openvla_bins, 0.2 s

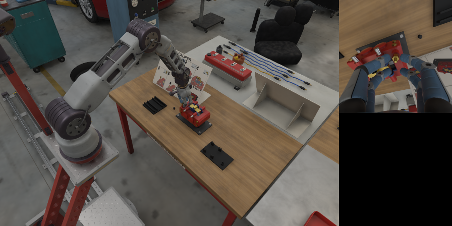R 100 -66 1426, 16 61 78, -41 -68 61, 19, tips 19 -18 146, 18 18 146, -18 18 147, -18 -18 146. Base. Camera 1149, -1 -67 -74

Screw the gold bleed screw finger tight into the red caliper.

125 125 130 127 85 81 39 128 128 128 128 128 128 128 128 128 128 128 128 128 128 128
